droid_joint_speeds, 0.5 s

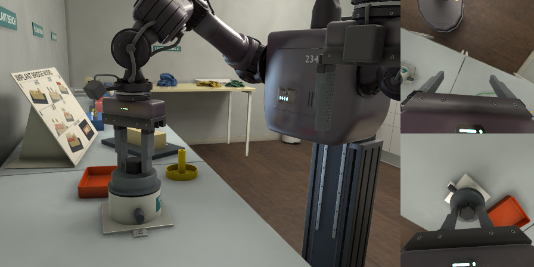R joints 120 0 -123 65 -73 40 -55, 572 -18 108, 0 0 -100, 45 -89 0, 46. L joints -14 142 22 100 -78 48 123, 449 352 230, 0 0 -100, 0 100 0, 110. Torso joints 626. Base. Camera 829 548 310, -57 -79 -23, -81 58 2

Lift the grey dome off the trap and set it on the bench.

[-0.01, 0.00, 0.01, -0.01, -0.01, -0.01, 2.07, 0.58, 0.00, 0.00, 0.00, 0.00, 0.00, 0.00, 0.00, 0.00, 0.001, 0.000, 0.000, 0.000]
